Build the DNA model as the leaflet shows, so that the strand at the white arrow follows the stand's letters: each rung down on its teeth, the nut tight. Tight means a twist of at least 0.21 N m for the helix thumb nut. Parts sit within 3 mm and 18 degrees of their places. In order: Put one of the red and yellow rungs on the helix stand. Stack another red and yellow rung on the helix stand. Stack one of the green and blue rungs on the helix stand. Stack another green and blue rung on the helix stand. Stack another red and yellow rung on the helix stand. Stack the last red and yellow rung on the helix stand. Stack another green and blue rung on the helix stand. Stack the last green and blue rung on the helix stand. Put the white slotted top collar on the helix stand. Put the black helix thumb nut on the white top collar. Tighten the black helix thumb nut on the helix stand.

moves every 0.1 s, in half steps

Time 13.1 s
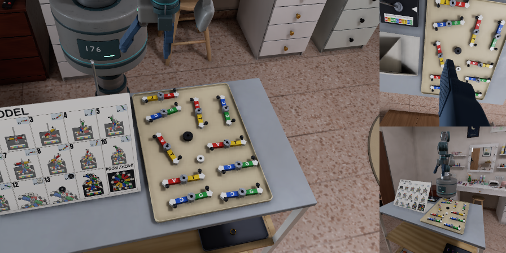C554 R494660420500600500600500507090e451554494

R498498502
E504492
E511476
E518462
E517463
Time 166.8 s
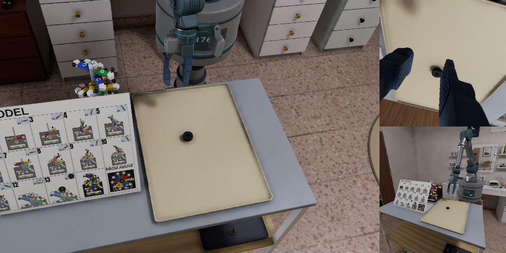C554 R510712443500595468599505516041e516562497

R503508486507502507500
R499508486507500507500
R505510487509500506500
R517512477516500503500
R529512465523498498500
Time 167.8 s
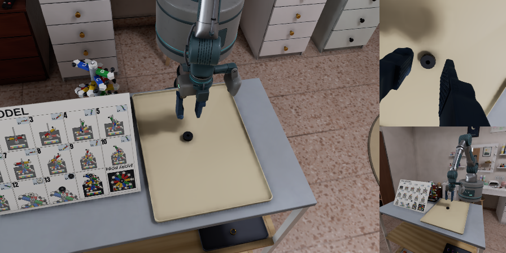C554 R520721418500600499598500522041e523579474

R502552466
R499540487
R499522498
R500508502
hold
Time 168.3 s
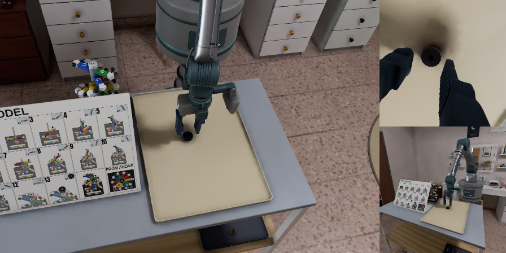C554 R520731413500600501598500522041e523588467

hold
hold
R498512501
R498528501
R497536503
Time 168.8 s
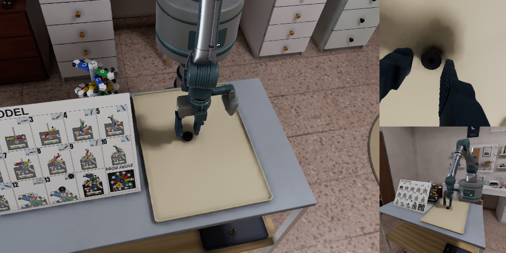C554 R520734413500600501598500522041e523590465

R498532501498500501500
R497528503
R500520502
R500510502
hold
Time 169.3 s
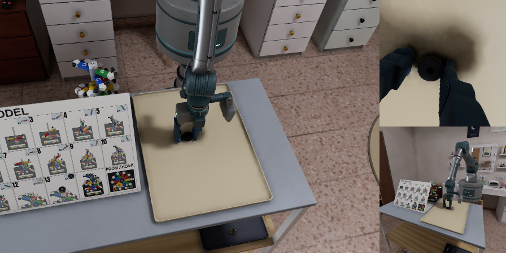C554 R519741413500600500598500522041e522594462

R501498502500500500460
hold
hold
hold
hold
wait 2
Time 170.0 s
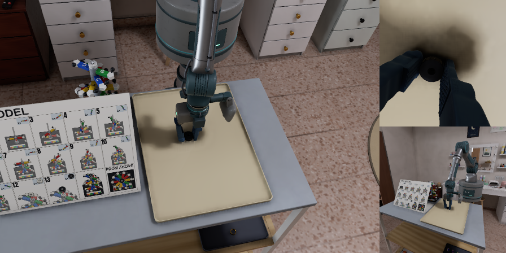C554 R519741413500600500598500522029e522594462

hold
hold
hold
R500480502
R500460502
R495436505500498500500
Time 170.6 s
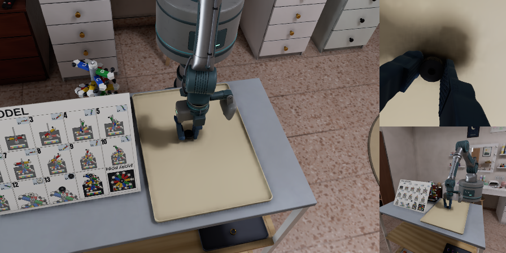C554 R519739413500600500598500522029e522592464

R484422508500490500500
R466412514500472500500
R449410519500454500500
R438416525502442501500
R436426525502436501500
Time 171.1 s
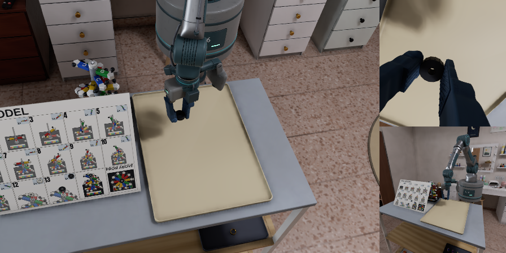C554 R509715417500600499586500551029e517577477

R438434525502434501500
R440438524502434501500
R443440522501434501500
R444440523501434502500
R446440522501434502500
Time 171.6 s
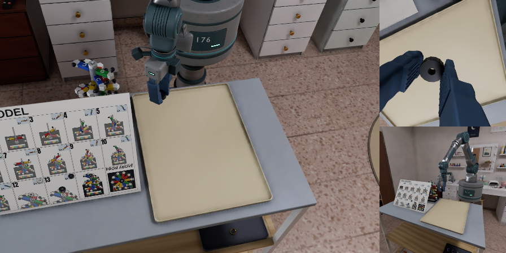C554 R493699423501600500540500592029e510568489

R447442523501434502500
R444440522500434500500
R443438523500434500500
R439438526500434502500
R433438528500436502500
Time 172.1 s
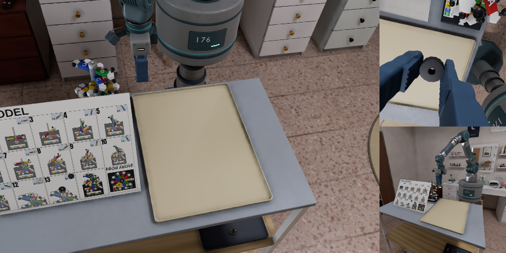C554 R477683429501600499479501598029e506562500

R423444532502438500500
R413454535502444501500
R413472533499462502500
R422488532499480502500
R441498525502490501500
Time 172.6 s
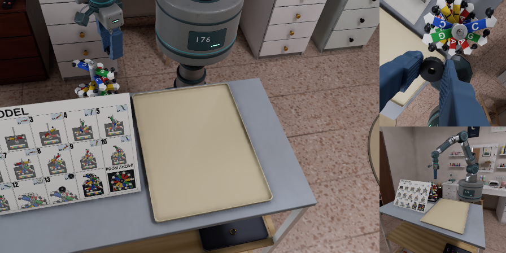C554 R455674437501600499441501581029e499560506

R463504517
R480504510
R488502506
R492498507
R496498505
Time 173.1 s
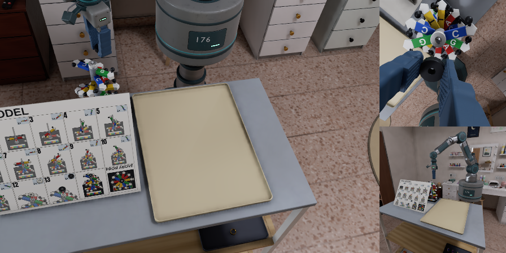C554 R448675439501600501440500580029e496562506

hold
hold
hold
R489500491
R477502480
R474506475
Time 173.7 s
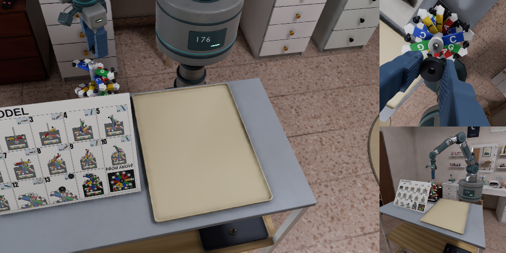C554 R445675437501600501440500580029e494564503

R479508479499500502500
R490512490
R498514499
R502516504
R502514504
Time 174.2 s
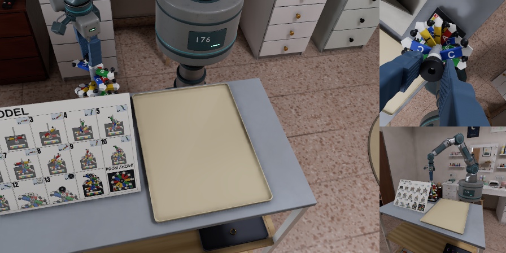C554 R442679434500600500440500580029e491566500

R502508501
hold
hold
R508500506499550502505
R514498508499598502500
